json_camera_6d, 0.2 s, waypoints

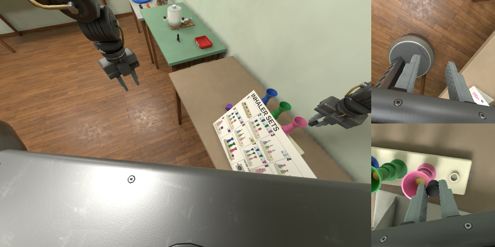R 548 -7 519, 15 33 93, 68 65 -34, 19. L -222 -158 504, 0 47 88, 77 -57 30, 40. Camera 1539, 0 -47 -88
{"right": {"position": [0.548, -0.007, 0.519], "rotation": [0.719, -0.683, 0.126, 0.678, 0.650, -0.343], "gripper": 0.019}, "left": {"position": [-0.222, -0.158, 0.504], "rotation": [-0.641, -0.677, 0.363, 0.768, -0.565, 0.301], "gripper": 0.040}}

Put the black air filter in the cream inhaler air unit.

{"right": {"position": [0.555, 0.040, 0.538], "rotation": [0.736, -0.665, 0.123, 0.658, 0.663, -0.357], "gripper": 0.015}, "left": {"position": [-0.222, -0.159, 0.504], "rotation": [-0.642, -0.676, 0.362, 0.767, -0.567, 0.302], "gripper": 0.040}}
